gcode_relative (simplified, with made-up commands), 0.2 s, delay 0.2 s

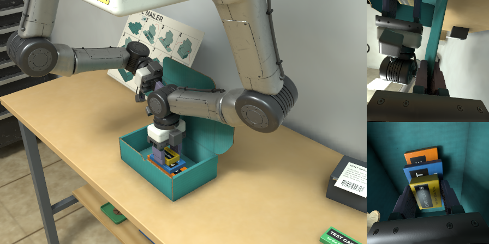R 140 28 47, 0 0 -100, 100 2 0, 47. L 210 114 180, -2 -94 -34, 100 -2 0, 7. Base. Camera -448 -766 773, 53 66 -53, 77 -63 0

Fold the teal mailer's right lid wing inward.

T1 G91 G1 X-0.5 Y-0.7 Z12.5 A0.0 B0.0 C0.0 S53.5
T2 G91 G1 X0.0 Y0.0 Z0.0 A0.0 B0.0 C0.0 S5.2
